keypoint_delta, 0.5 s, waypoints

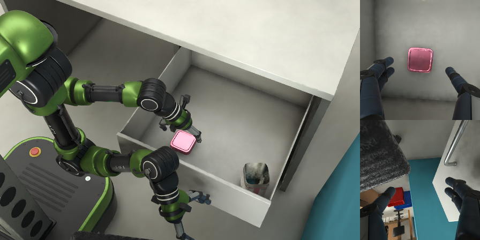R 43 1100 407, 55 84 -4, 33 -17 93, 102, tips 0 -60 146, 12 59 146, -12 59 146. L 0 1129 722, 10 97 20, 89 0 -46, 106, tips 0 63 146, 12 -61 147, -12 -61 147. Camera 1213, -1 83 56, 100 1 0

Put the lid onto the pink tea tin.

R500500500502500504499501496t500503500i500498500m500498500 L507567503495500503505500498t500497499i500502499m500502499
